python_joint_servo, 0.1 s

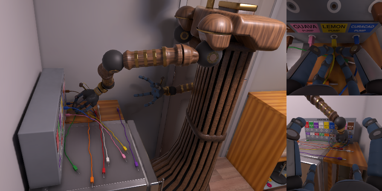R joints 5 -59 10 125 134 -52 3, 318 -182 155, 88 45 17, 44 -59 -68, 195, tips 0 -110 179, 109 0 179, 0 109 179, -109 0 179. L joints 2 84 -128 87 32 -73 -98, 779 -56 55, 75 15 -65, 59 -60 54, 15, tips 0 18 178, 16 0 178, 0 -16 179, -22 0 178. Torso joints 446. Base. Camera 485 1170 810, -11 -88 -45, -99 7 10
right.servo_j([0.084, -1.031, 0.169, 2.183, 2.345, -0.906, 0.053])
right.gripper.move(0.195)
right.move_thumb(0.000, -0.110, 0.179)
right.move_index(0.109, 0.000, 0.179)
right.move_middle(0.000, 0.109, 0.179)
right.move_ring(-0.109, 0.000, 0.179)
left.servo_j([0.035, 1.459, -2.237, 1.525, 0.565, -1.283, -1.715])
left.gripper.move(0.015)
left.move_thumb(0.000, 0.018, 0.178)
left.move_index(0.016, 0.000, 0.178)
left.move_middle(0.000, -0.016, 0.179)
left.move_ring(-0.022, 0.000, 0.178)
torso.move(0.446)
base.move(0.000, 0.000, 0.000)

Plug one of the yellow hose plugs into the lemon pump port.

left.servo_j([0.037, 1.458, -2.236, 1.501, 0.568, -1.263, -1.731])
left.gripper.move(0.010)
left.move_thumb(0.000, 0.015, 0.179)
left.move_index(0.014, 0.000, 0.179)
left.move_middle(0.000, -0.015, 0.178)
left.move_ring(-0.018, 0.000, 0.179)
